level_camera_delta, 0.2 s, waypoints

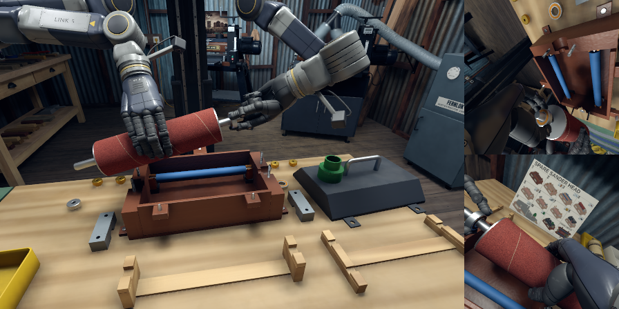R -143 225 465, 18 98 3, 26 -2 -97, 66, tips 14 9 125, 20 91 127, 3 90 126, -13 91 121, -28 99 105. L 5 187 496, -95 22 -22, 2 -64 -77, 26, tips 14 -25 124, 24 -66 125, 6 -67 126, -10 -43 56, -22 -42 51. Base. Camera 397, 0 48 88, 100 0 0

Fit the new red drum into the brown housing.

R501496501499499500485t504550485i500478499m501480497r501491499l500500500 L499500500496501499485t506470489i497516495m499516494r500500500l500500500 B501500500
